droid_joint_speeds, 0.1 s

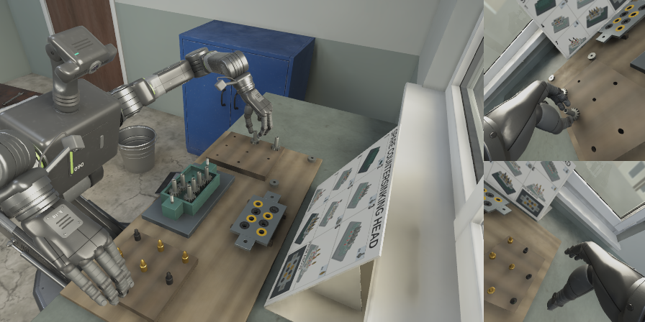R joints 143 63 -89 94 -91 90 -148, 550 -353 166, 0 0 -100, 100 -1 0, 96, tips 15 -12 123, 21 106 124, 4 106 125, -13 107 122, -28 104 102. L joints 138 66 -97 106 87 -76 34, 558 309 74, 0 0 -100, -99 12 0, 19, tips 15 -29 125, 24 -64 125, 6 -64 125, -10 -40 66, -22 -39 60. Torso joints 106. Base. Camera 875 -550 633, -31 74 -60, 91 42 5

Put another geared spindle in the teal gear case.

[0.00, 0.00, 0.00, 0.00, 0.00, 0.00, 0.00, 0.00, 0.000, 0.000, 0.000, 0.000, 0.000, 0.000, 0.000, 0.000, 0.000, 0.000, 0.000, 0.000, 0.000, 0.000, 0.000, 0.00, 0.00, 0.00, 0.00, 0.00, 0.00, 0.00, 0.82, 0.000, -0.036, -0.005, 0.000, 0.020, 0.000, 0.000, 0.025, 0.000, 0.000, 0.000, 0.000, 0.000, 0.000, 0.000, 0.000, 0.000, 0.000, 0.00]
